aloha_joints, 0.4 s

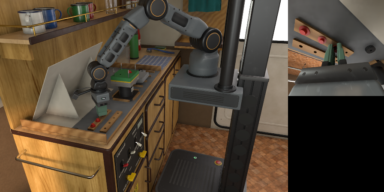R joints -45 54 85 0 41 -3, 428 373 842, 0 0 -100, 75 -66 0, 11. Torso joints 537. Base. Camera -80 1121 1341, 34 -83 -44, -93 -37 -2
[-0.794, 0.935, 1.483, -0.003, 0.719, -0.049, 0.11, 0.537, 0.000, 0.000, 0.000]

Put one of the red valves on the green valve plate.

[-0.721, 0.725, 1.692, -0.001, 0.724, 0.003, 0.08, 0.537, 0.000, 0.000, 0.000]
